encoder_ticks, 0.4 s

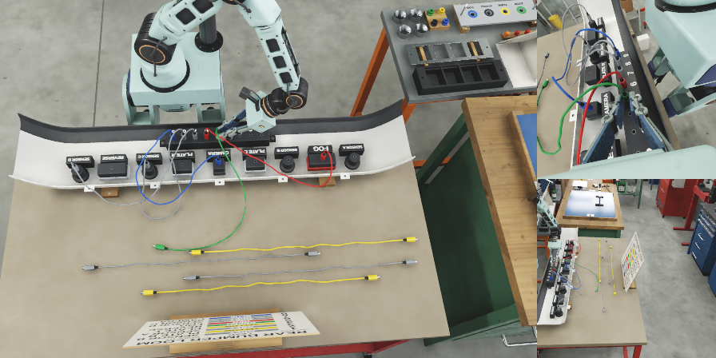R joints -74 34 -12 121 -15 68 162, 213 167 80, 1 -72 -70, -100 0 -1, 14. Torso joints 387. Base. Camera 964 183 1397, -41 7 -91, 8 100 5
1205,2429,1909,3421,1880,2827,3894,14,387,0,0,2048

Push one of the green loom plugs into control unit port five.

1205,2417,1908,3429,1880,2820,3892,24,386,0,0,2048
